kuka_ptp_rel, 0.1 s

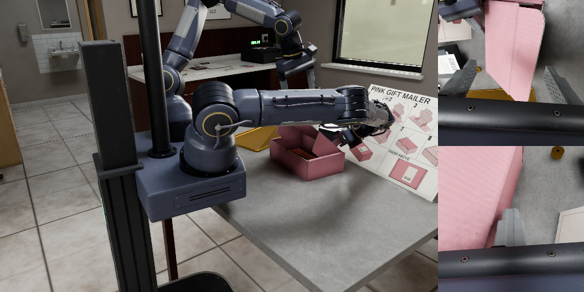R joints 18 86 46 44 -22 73 -100, 603 -27 64, -23 71 -67, 95 30 0, 0. L joints -26 34 20 96 -41 61 -27, 446 -29 292, 26 0 -97, -97 1 -26, 90. Torso joints 578. Base. Camera -245 -912 545, 38 85 -37, 91 -42 -4

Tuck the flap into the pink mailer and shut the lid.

L: PTP_REL {A1 -0.95, A2 0.07, A3 -1.14, A4 2.60, A5 -2.51, A6 -3.09, A7 2.87}
